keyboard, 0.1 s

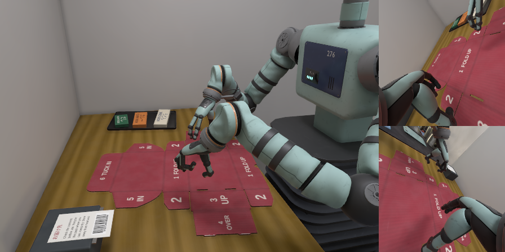R 48 391 832, -1 100 -1, -70 -1 -71, 81, tips 13 -7 104, 18 86 105, 3 86 105. L 12 402 596, 0 100 0, 93 0 -37, 30, tips 13 -8 93, 14 -66 92, 5 -36 62. Base. Camera 481, 0 40 91, 100 0 0

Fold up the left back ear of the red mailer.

R> d6 f9 s16 q4 L> a4 f6 w2 e4 x3 thumb 0 -2 1
